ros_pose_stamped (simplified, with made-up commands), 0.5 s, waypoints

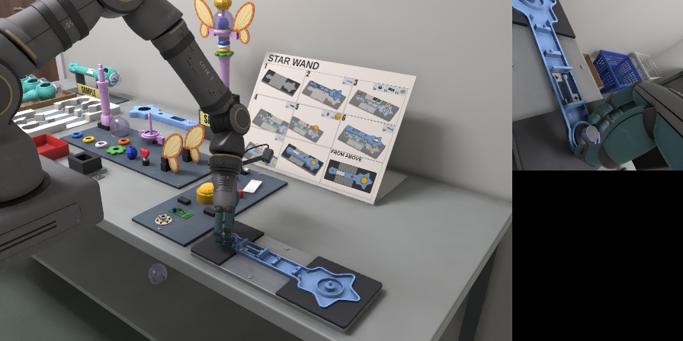R 364 -202 24, 0 0 -100, -87 -50 0, 27, tips 12 19 105, 17 59 106, 3 59 105. Base. Camera -223 -732 527, 71 56 -43, 62 -79 0
pose: {position: {x: 0.3639, y: -0.2024, z: 0.0236}, orientation: {x: 0.865, y: -0.502, z: 0.000, w: 0.001}}
gripper: {position: 0.0268}
thumb: {thumb_x: 0.0122, thumb_y: 0.0194, thumb_z: 0.1047}
index: {index_x: 0.0174, index_y: 0.0590, index_z: 0.1059}
middle: {middle_x: 0.0031, middle_y: 0.0585, middle_z: 0.1053}
base: {forward: 0.0000, left: 0.0000, turn_left: 0.000}

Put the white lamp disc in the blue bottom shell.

pose: {position: {x: 0.3634, y: -0.2026, z: 0.0530}, orientation: {x: 0.865, y: -0.502, z: 0.000, w: 0.001}}
gripper: {position: 0.0265}
thumb: {thumb_x: 0.0124, thumb_y: 0.0197, thumb_z: 0.1048}
index: {index_x: 0.0174, index_y: 0.0591, index_z: 0.1059}
middle: {middle_x: 0.0032, middle_y: 0.0580, middle_z: 0.1054}
base: {forward: 0.0000, left: 0.0001, turn_left: 0.000}
